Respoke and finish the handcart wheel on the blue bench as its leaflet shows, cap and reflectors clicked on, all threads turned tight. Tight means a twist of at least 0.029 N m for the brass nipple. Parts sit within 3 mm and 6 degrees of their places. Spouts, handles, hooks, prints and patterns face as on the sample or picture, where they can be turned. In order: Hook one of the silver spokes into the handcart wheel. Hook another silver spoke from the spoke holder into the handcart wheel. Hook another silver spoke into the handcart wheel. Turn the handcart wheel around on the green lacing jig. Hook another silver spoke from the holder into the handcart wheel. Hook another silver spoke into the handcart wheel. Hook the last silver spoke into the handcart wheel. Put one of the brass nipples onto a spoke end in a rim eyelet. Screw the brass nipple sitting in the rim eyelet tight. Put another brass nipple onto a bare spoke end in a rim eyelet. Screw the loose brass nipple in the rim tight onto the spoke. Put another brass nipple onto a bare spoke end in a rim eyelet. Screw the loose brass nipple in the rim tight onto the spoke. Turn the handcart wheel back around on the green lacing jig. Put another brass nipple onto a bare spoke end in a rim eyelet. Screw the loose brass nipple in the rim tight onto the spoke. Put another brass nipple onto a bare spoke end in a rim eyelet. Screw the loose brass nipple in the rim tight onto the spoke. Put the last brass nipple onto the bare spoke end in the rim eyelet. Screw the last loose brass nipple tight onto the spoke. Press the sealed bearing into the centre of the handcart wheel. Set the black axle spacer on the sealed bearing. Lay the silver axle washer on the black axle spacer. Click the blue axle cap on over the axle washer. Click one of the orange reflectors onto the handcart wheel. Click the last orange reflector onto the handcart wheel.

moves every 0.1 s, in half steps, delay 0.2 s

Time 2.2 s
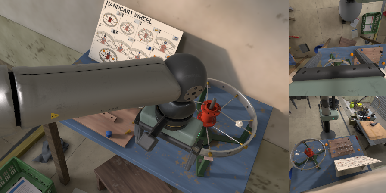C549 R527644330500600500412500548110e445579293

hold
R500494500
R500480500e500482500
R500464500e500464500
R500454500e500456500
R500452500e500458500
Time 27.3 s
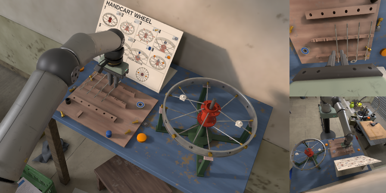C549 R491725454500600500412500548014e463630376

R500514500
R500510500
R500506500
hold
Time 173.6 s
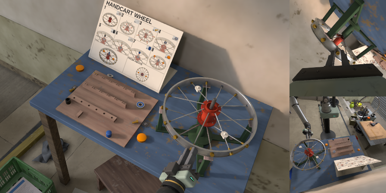C549 R560703370545500589443577529019e519642252

R498500496485500467500
R498500499472500443500
R498502499461500421500
R500500500457500413500
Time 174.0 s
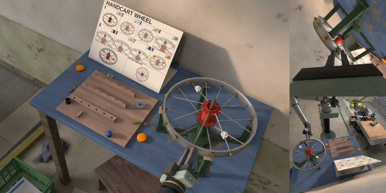C549 R560703369545500589453585524019e520641253

R500500500457500410500
R500500500457500410500e503470541
R500500500457500410500
R500500500457500410500
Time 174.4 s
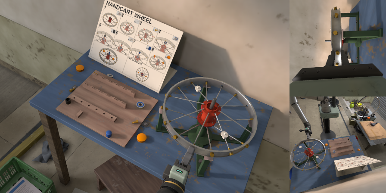C549 R560703369545500589514599493019e521632263

R500500503457500410500
R502500501457502410500
R500500500457502410500
R500500500456500412500e497480539
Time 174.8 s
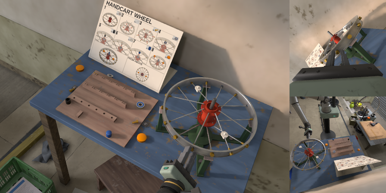C549 R560703369545500589571560464019e521625273

R500500500456500412500
R501500498457500410500
R499500502457500410500
R500500500457500410500
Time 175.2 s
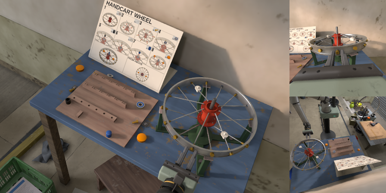C549 R560703369546500589588489455019e521620282

R500500500456500412500
R500500500456500412500
R500500500457500410500
R502502501457500410500e494494539
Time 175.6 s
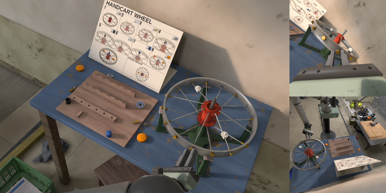C549 R560703369545500589557423471019e520617292

R502500501457500413500
R500500500459500417500
R499500502463500426500
R500500503472500443500
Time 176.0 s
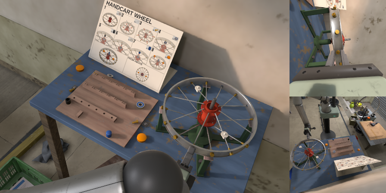C549 R560703369545500589495400503019e518615302

R502500504482500462500
R502500504491500480500
hold
hold
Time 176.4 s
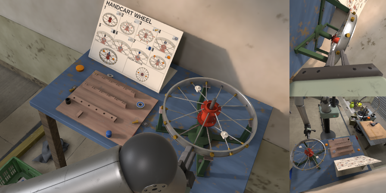C549 R560703370545500589453415524019e516615309

R500500500500500500491
hold
hold
hold
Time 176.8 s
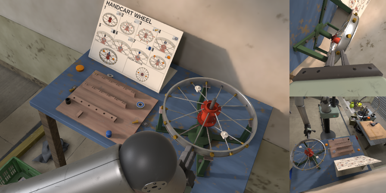C549 R560703370545500589450417525013e516615309

R501502498502500504500
R501502498511500522500
R501502498521502543500
R501502498531502567500
R501502498538500583500
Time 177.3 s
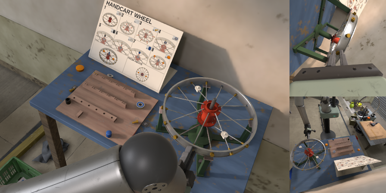C549 R560703370545500589455413522013e517615308

R501502498541500588500
R501502498543500590500
R501502498543500592500e509510448
R501502498543500592500
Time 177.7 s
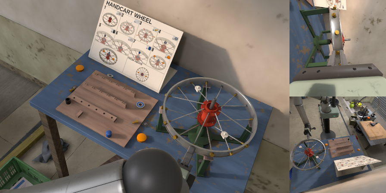C549 R560703370545500589510401495013e518616300

R500502500543500590500
R500502500543502590500
R500502500543500590500
R500502500543500590500
